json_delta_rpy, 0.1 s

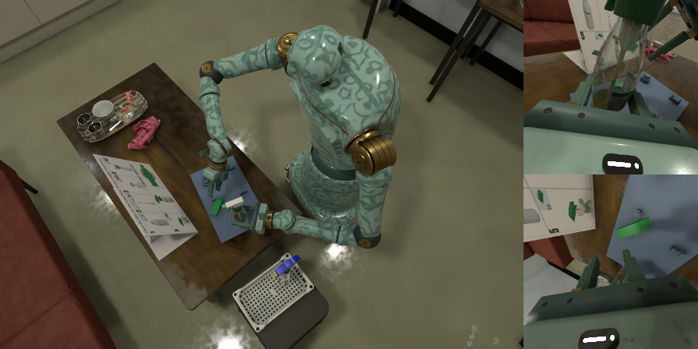R 598 -42 657, 40 31 -86, -74 -44 -50, 42. L 560 75 609, 77 -61 -19, -63 -78 0, 56. Base. Camera 632 549 1866, -17 -42 -89, -89 45 -4

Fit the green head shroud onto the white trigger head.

{"right": {"position": {"x": 1.5, "y": 0.7, "z": -6.3}, "rotation": {"roll": -2.9, "pitch": -3.9, "yaw": 7.1}}, "left": {"grip": 0.42}}
